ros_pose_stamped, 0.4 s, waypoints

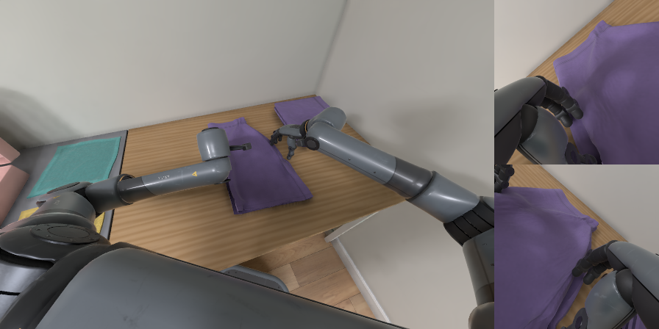R 597 -6 40, -4 11 -99, 67 74 6, 74, tips 17 1 124, 28 92 125, 6 92 125, -17 92 121. L 484 210 41, 2 1 -100, -85 -52 -2, 48, tips 17 -14 123, 26 -79 124, 6 -79 125, -15 -79 121. Base. Head 14 52. Camera 123 18 520, 60 15 -79, 24 -97 0
right_pose: {position: {x: 0.5969, y: -0.0059, z: 0.0395}, orientation: {x: -0.355, y: -0.933, z: -0.044, w: 0.036}}
right_gripper: {position: 0.0744}
right_thumb: {thumb_x: 0.0166, thumb_y: 0.0013, thumb_z: 0.1237}
right_index: {index_x: 0.0277, index_y: 0.0919, index_z: 0.1248}
right_middle: {middle_x: 0.0056, middle_y: 0.0925, middle_z: 0.1246}
right_ring: {ring_x: -0.0167, ring_y: 0.0922, ring_z: 0.1209}
left_pose: {position: {x: 0.4845, y: 0.2101, z: 0.0411}, orientation: {x: -0.872, y: 0.489, z: -0.006, w: 0.010}}
left_gripper: {position: 0.0483}
left_thumb: {thumb_x: 0.0166, thumb_y: -0.0143, thumb_z: 0.1234}
left_index: {index_x: 0.0265, index_y: -0.0791, index_z: 0.1243}
left_middle: {middle_x: 0.0056, middle_y: -0.0792, middle_z: 0.1247}
left_ring: {ring_x: -0.0155, ring_y: -0.0794, ring_z: 0.1209}
base: {forward: 0.0000, left: 0.0000, turn_left: 0.000}
head: {pan: 0.244, tilt: 0.909}

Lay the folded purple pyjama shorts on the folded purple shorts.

right_pose: {position: {x: 0.5954, y: -0.0023, z: 0.0198}, orientation: {x: -0.378, y: -0.924, z: -0.041, w: 0.039}}
right_gripper: {position: 0.0711}
right_thumb: {thumb_x: 0.0166, thumb_y: 0.0022, thumb_z: 0.1238}
right_index: {index_x: 0.0277, index_y: 0.0909, index_z: 0.1248}
right_middle: {middle_x: 0.0056, middle_y: 0.0921, middle_z: 0.1246}
right_ring: {ring_x: -0.0166, ring_y: 0.0911, ring_z: 0.1209}
left_pose: {position: {x: 0.4845, y: 0.2121, z: 0.0184}, orientation: {x: -0.872, y: 0.490, z: -0.006, w: 0.010}}
left_gripper: {position: 0.0474}
left_thumb: {thumb_x: 0.0167, thumb_y: -0.0140, thumb_z: 0.1234}
left_index: {index_x: 0.0265, index_y: -0.0786, index_z: 0.1243}
left_middle: {middle_x: 0.0056, middle_y: -0.0788, middle_z: 0.1247}
left_ring: {ring_x: -0.0155, ring_y: -0.0790, ring_z: 0.1208}
base: {forward: 0.0000, left: 0.0000, turn_left: 0.001}
head: {pan: 0.245, tilt: 0.909}
